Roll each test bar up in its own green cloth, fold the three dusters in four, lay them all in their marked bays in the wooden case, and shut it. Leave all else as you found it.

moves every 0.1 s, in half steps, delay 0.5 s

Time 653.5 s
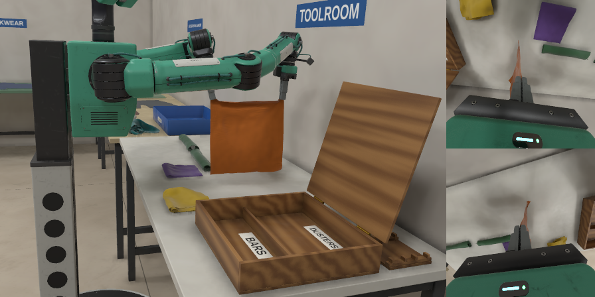C514 R553557666494600499525500403002e511525588 L487557649524597505476500597001e460515737

hold
hold
hold
hold
hold
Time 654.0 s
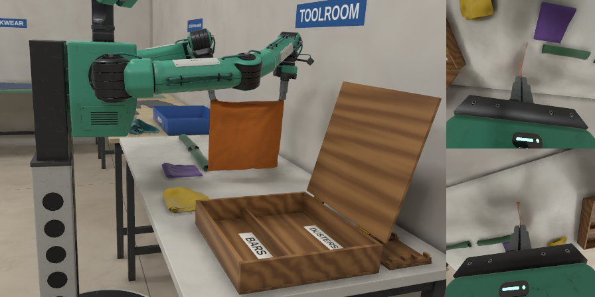C514 R553557666494600499525500403002e511525588 L487557649524597505476500597001e460515737

hold
hold
hold
hold
hold
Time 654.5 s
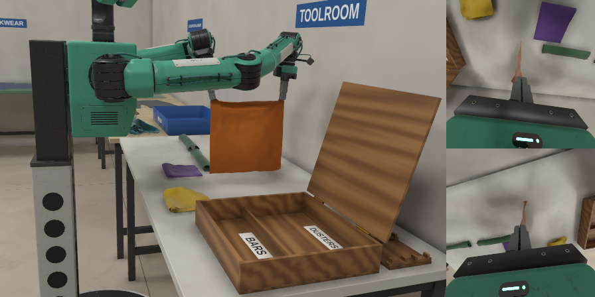C514 R554557666494600499525500403002e511525588 L487557649524597505476500597001e460515737

hold
hold
hold
hold
hold
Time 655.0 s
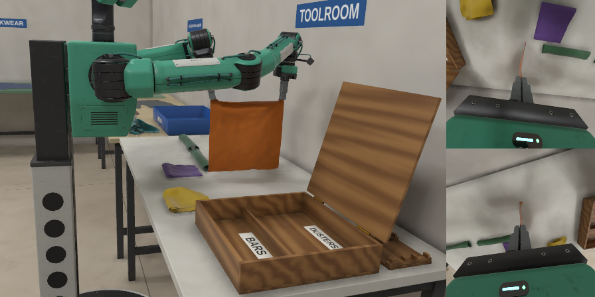C514 R553557666494600499525500403002e511525588 L487557649524597505476500597001e460515737

hold
hold
hold
hold
hold
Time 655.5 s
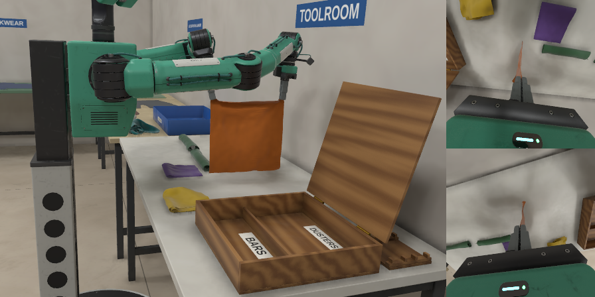C514 R553557666494600499525500403002e511525588 L487557649524597505476500597001e460515737

hold
R501520486 L503520488
R504540474 L508540475
R507542465 L511542467
R509532461e509518465 L509532461
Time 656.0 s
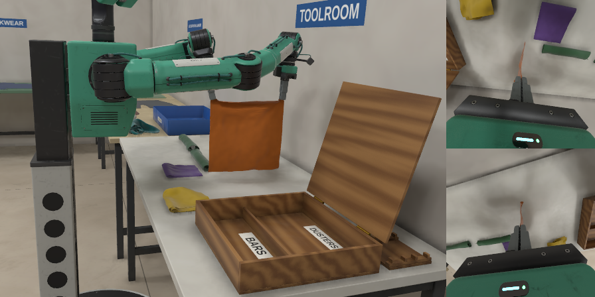C514 R553557666494600499525500403002e511525588 L487557649524597505476500597001e460515737

R507526461 L506526459
R506526457 L506526457
R506532455 L508532457
R510538455 L510536455
R510544453 L510544453
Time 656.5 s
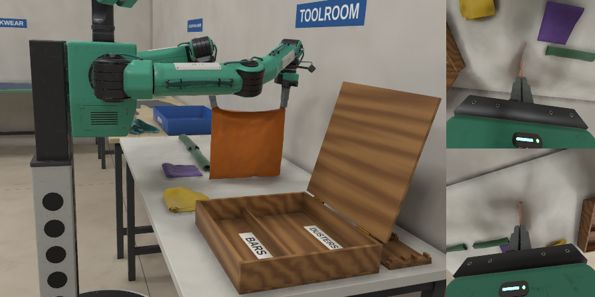C514 R555565661494600499525500403002e513530583 L489565644523597506476500597001e463518733

R510546451 L510548451500500500500
R511550447502502500500 L509550449502500500500e523522448
R511552445504502502500e499532448 L511552445506500501500
R511556443508500503500e497532442 L513554443508498501500
R513556443510500503500 L513556443508498503500
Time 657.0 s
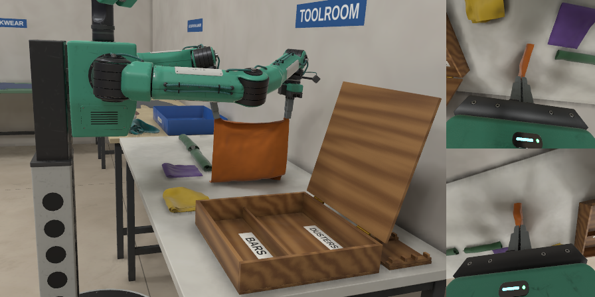C514 R558574650495600499525500403002e515536571 L492574633523597506476500597001e470522723

R513560441510500501500 L511558443508498501500
R511558443510500501500 L511560443508498501500
R511556445508500501500 L511558445508500501500
R511556447508500501500 L511556447508500501500
R511556449508500503500 L509556449508498501500
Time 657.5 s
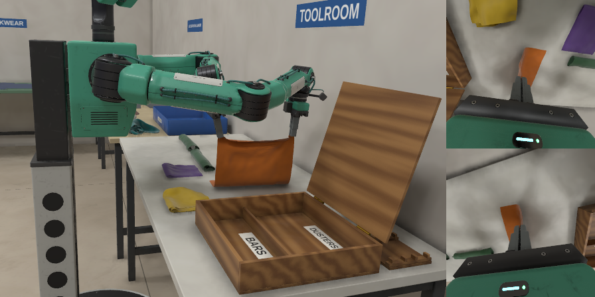C514 R561589635493600503524505403002e515544557 L496588618522597511475495597001e477528707

R510556451510500503500 L510556451510498501500
R510552455510500501500 L510552455508500501500
R508548455508500501500 L510548457508500501500
R508542459506500501500 L508542459506498501500e492524438
R507538463506500501500 L507536463504500502500e493518440
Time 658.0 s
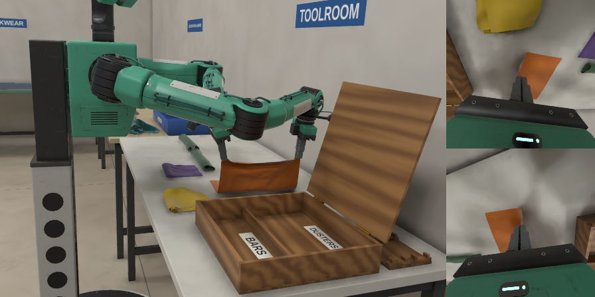C514 R565605620491599512524514404002e512554541 L500605603520596519474486596001e481537686

R505530469 L505532469504500500500e492518451
R504524476502500500500 L502524478504500500500e489534467
R501510488 L501512488e492528481
L498504498e496516496
R496498502 Le498506502
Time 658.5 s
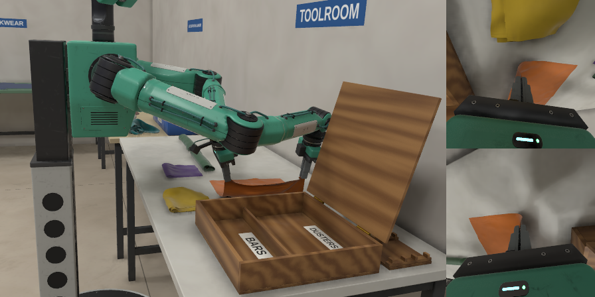C514 R568618607489597520523522405002e508562532 L503618591517595527473478594001e480545667

hold
hold
hold
R493480513494500499500 L493482515494500499500
R490464527488500497500 L489464531486502497500
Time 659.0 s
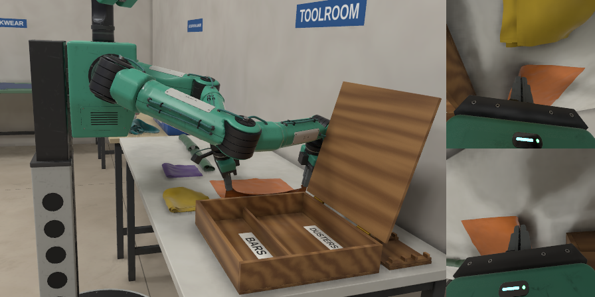C514 R569623603489597522523524406002e506564528 L504623587517594529474476593001e478550660

R488452541484500495500 L484452546482502496500
R484448548479500494500e522466544 L483448552481502494500
R484444550479500494500e523462550 L483446554482502496500
R485444552482500496500 L485446554482502496500e498478593
R483452554482498498500 L485452554482502496500e494478589
R483464554482498496500 L485466554482502496500
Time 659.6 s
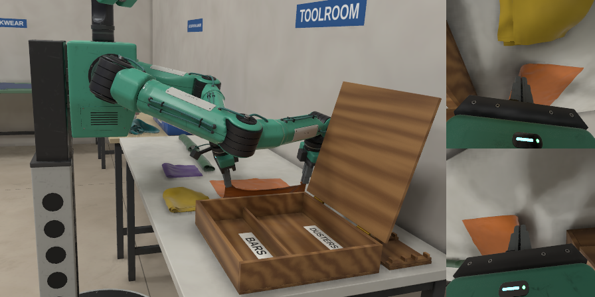C514 R569620605490598518523520405002e508562531 L503620589518595524474481595001e479549667

R484486550479500494500 L486488549482502496500
R488504545479500494500 L488506545480502496500
R488522541477500494500 L488522541478502496500
R488530541477500494500 L488530541477502494500
R488534541477500494500 L486534541479504494500
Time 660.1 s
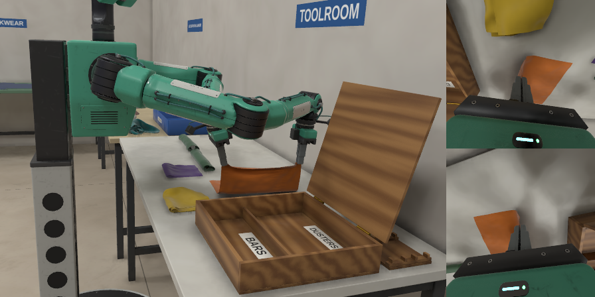C514 R565606619494600500525501403002e513553544 L499606603524597507476499597001e480543692

R488534541479498494500 L486536541480504496500
R486536541482498496500 L487538539482502496500e454534574
R485538539484500495500 L487538539484502495500
R487540539486500495500 L488538541486502495500
R487538539488500497500 L488540541488500497500
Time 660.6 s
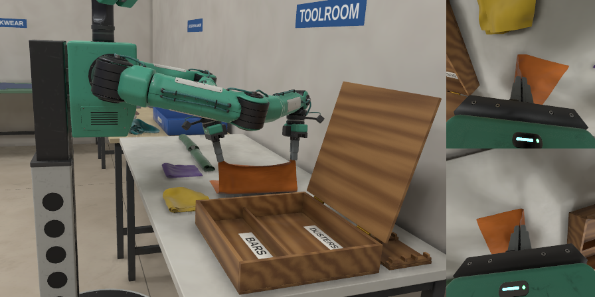C514 R562609631499598480524481405002e514552561 L496608615528595487478519596001e473549714

R487534537492500497500 L489534537492500497500
R491526529494500497500 L491528529494502499500
R495514514 L495516514
L498504502498500500500
R498498496
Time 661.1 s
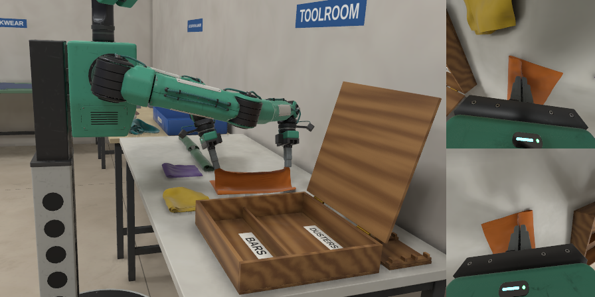C514 R559619642503593464524464410002e511555581 L493619626531591471482535592001e461559733

hold
hold
hold
hold
hold
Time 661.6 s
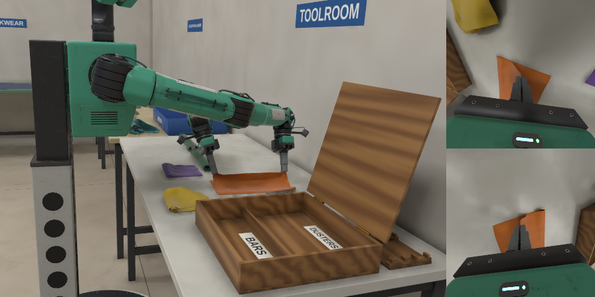C514 R558625648505591459523459412002e507557592 L492625633532588466483541590001e453563741

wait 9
R495502507 L495500509498500498500
R493504517 L494502519496500498500e482496522
R490506525 L490506527496500498500
R490508525 L491508529496500498500
R490516525 L491516529
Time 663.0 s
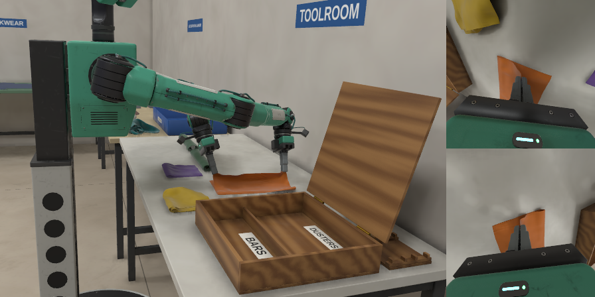C514 R558625648505591459523459412002e507557592 L492625633532588466483541590001e453563741

R492522523 L492524527
R492524521 L492528523
R491522517 L494526519
R493514509 L495516510
hold
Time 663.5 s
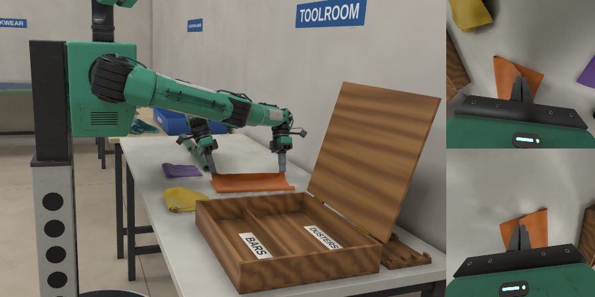C514 R556627653505591459523459412002e504558598 L490627638533587464483543589001e448563746

hold
hold
hold
hold
R498496496
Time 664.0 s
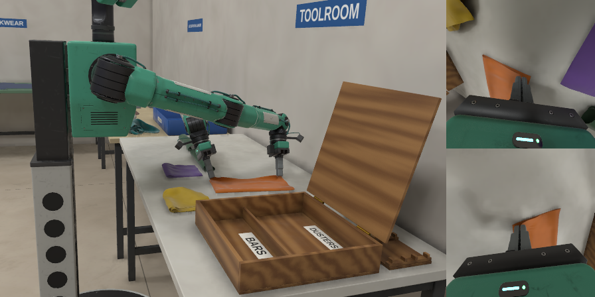C514 R555633659505591459523459412002e498560608 L489633644533587463483544588001e442566750

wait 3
R496498496510500503510 L500500498512500503511
R496498498523500506511 L498500502523498506512e540480472
R496498504523500506500 L497498506521496506500
R493496515516500505500 L493496515516498505500
R488492527514500503500 L490494525514498503500
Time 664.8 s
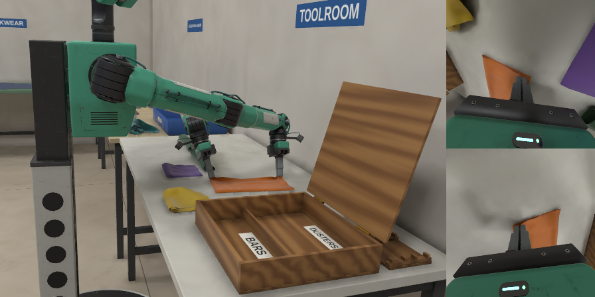C514 R555633659505591459523459412002e498560608 L489633644533587463483544588001e442566750

R490488525514502501504 L490490525514500503503
R495484510512510499500 L495488512512506505500
R498480498510518497500e513488483 L500486500510514505500
R497474492510524497500e516488474 L506480495510518505500
R497468490510528495505 L506476497510520505504
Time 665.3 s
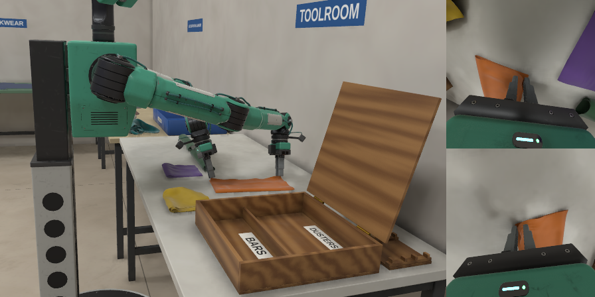C514 R555633660501596473525473407013e502561600 L488633646530592477480530593013e448562747

R497468490510530495500 L508474497513522507500
R497470488512532495500 L508474497513524507500
R497478488512532495500 L512476497513524507500e526462480
R499486486512532495505 L512478497513524507504e526462478
R499492486508532497500 L512484495515524509500
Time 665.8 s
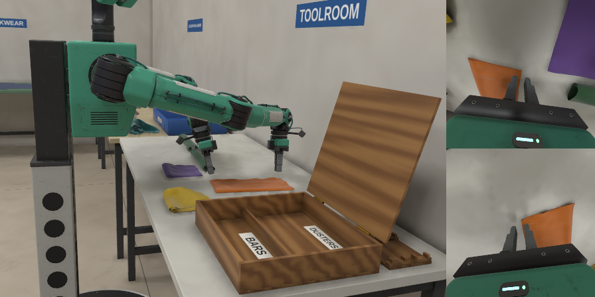C514 R554629664500598483513483402017e505559594 L488630649525596484487519597016e451556745

R497496484504534498504 L512490495513526509504
R496498482504534500500 L513494493510528505500
R496498478504534500503 L515498491506530503504
R496500476504534500500 L517498486504532504500
R498502474502536500503 L518498482502534504505
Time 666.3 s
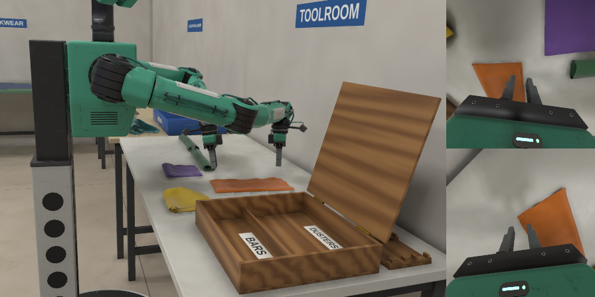C514 R554622661501600492483493402027e509560583 L491623649516598491508508599024e458546741

R498500474502536500500 L520500478504536504500
R498500476504536500504 L520502478504536504504
R496502476504536500500 L520500478504536504500
R496502476504534500503 L520500480504536504504e519492468
R494500480502534500500 L520502480504536504500
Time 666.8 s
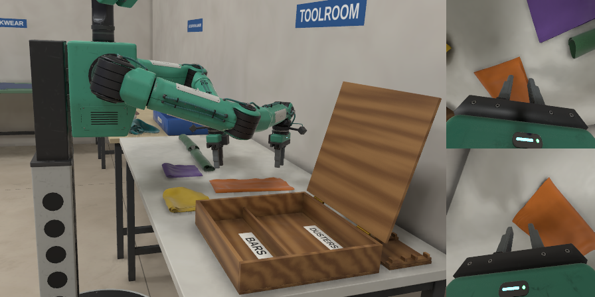C514 R553622656500600496453497412034e510563576 L495622647509600496534501594032e463543735

R496502482502534500500 L518502480504536504505
R495508486502534500500 L517502482504536504500
R495514486502536500500e497510488 L515502487502534504500
R493518487500536500500 L515508487502534502500
R493522489500534500503 L515512489502536500500
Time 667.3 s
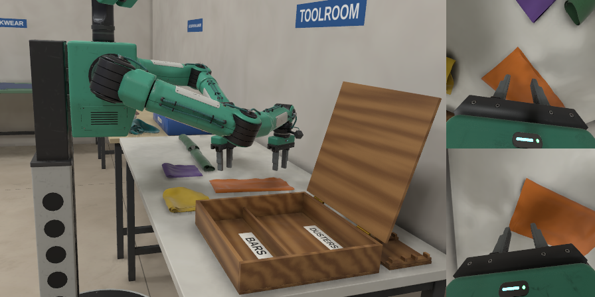C514 R553623650500600499427499432044e510566568 L501623642504600497563500577045e468541727

R493520491500528500500 L513518489500536500500
R495516492500522500500 L511522491500534500504
R498508496500512500500 L509522493500528500500
L506516495500522498500e505504488
L502508498500512498500
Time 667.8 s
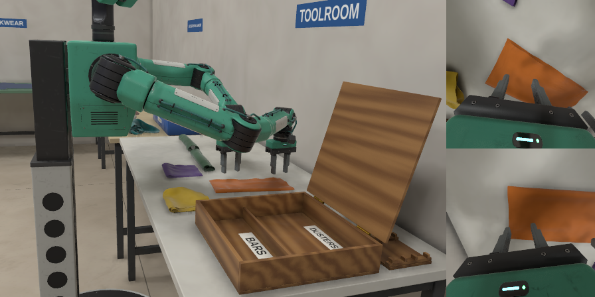C514 R552626646500600500408500460044e509569563 L506624637500600500585500553050e472542719

L500500498
hold
L498498500500500500500
hold
hold
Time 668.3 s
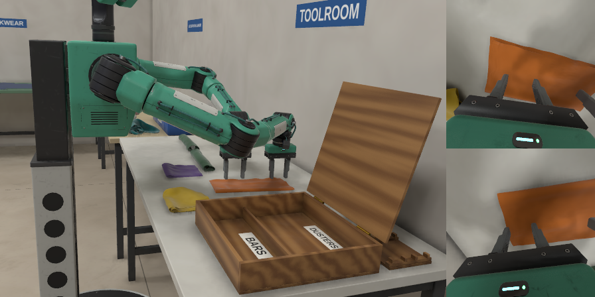C514 R552630644500600500403500476047e508572562 L510630635499600500596501526054e473544715

hold
hold
R498498502
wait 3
R498508498 L498508500
R498518498 L498518500
R498522498 L498522500
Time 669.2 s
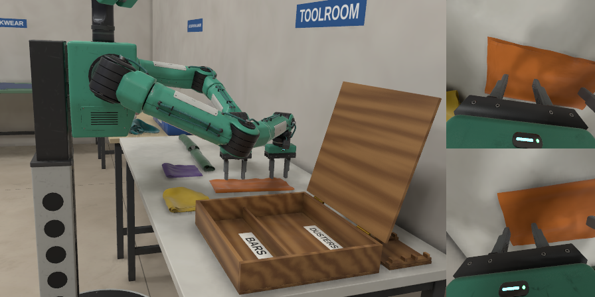C514 R552630645500600500403500475047e508572562 L510630635500600500597500525054e474544715

R498516498 L498518500
R498508498 L498510500
hold
R498498500
hold
L498500500
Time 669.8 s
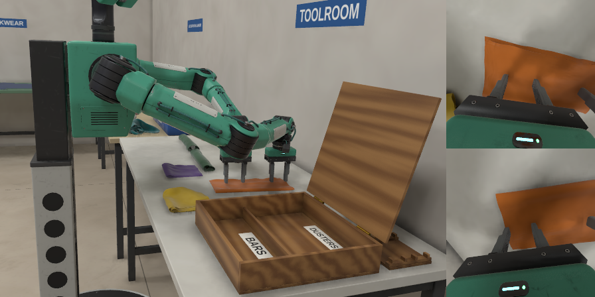C514 R552634644500600500403500475047e507573562 L510634635500600500597500525054e474546714

R498504500 L498506500
R498510500 L498512500
L498510500
hold
R498502500500500500497
R498502500500500500509
hold
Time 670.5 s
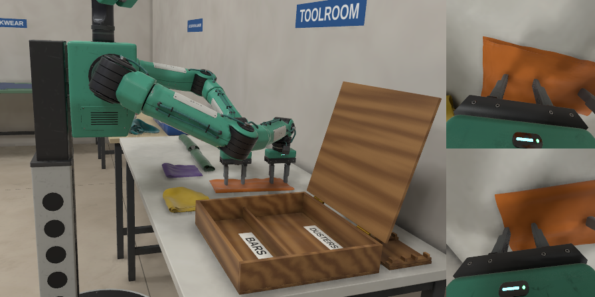C514 R552635644500600500403500475047e507574562 L510636635500600500597500525054e473547714

hold
hold
hold
R489502507500498500500 L488502505500498500500
R477502516500496500500 L481502510500496500500
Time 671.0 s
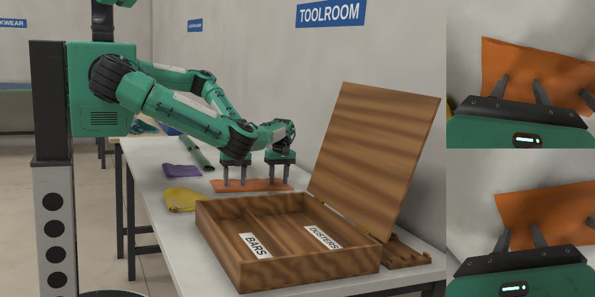C514 R552636644500600501403500475045e507575563 L510637635500600500597500525054e473548714

R470500523498494500500 L473502514500494500500
R466502527498492500500 L470502519500492500500
R464502529500492500500 L470502519500492500500
R466502527500492502500 L469502517500492500500
R470502523500492502500 L473502514500492500500
R476502518500494500500 L479502512500494502500
R485502511
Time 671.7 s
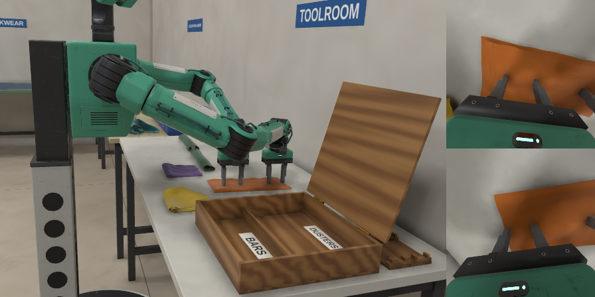C514 R549636647500600500404500473046e506575564 L507637636500600500596500527054e472548716

L494502503
hold
hold
B497500500
B488500500
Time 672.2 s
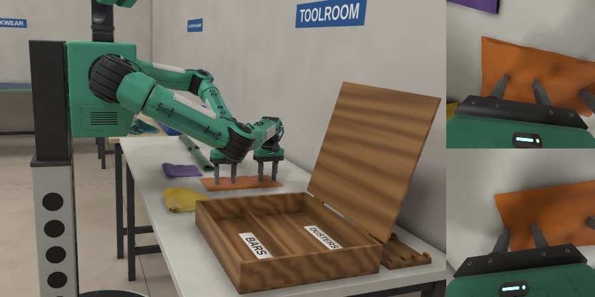C514 R542636653500600500406500467046e506576567 L501637640500600500594500533054e470548722

B476501500
B463502500
B452502500
L492502499500500500500 B444501501
B439502501
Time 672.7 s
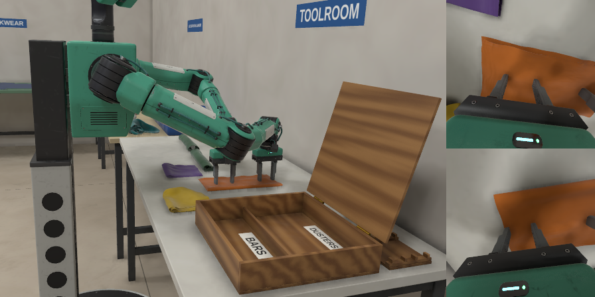C514 R541636654500600500406500466046e505576568 L500637640500600500594500534054e470548722

B437502500
B437502500
B439502501
L498502500 B444502501
B451502500
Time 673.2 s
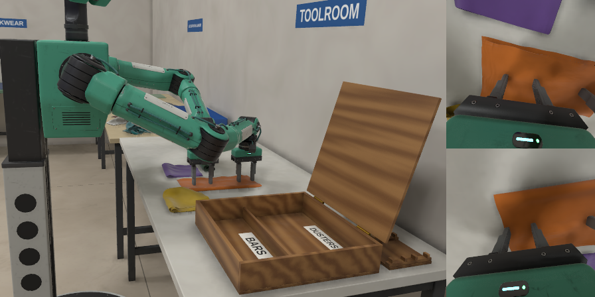C514 R517636648500600500406501466046e485577562 L476637634500600500594500534054e449548717

B462501500
B474501500
B486500500
R502502500
hold
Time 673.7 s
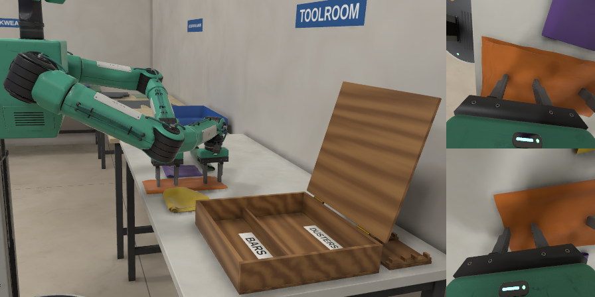C514 R485636641500600500406501466046e453577555 L445636627500600500594500534054e417548709

hold
hold
R496496498 L496498500
hold
R498498500 L498498498
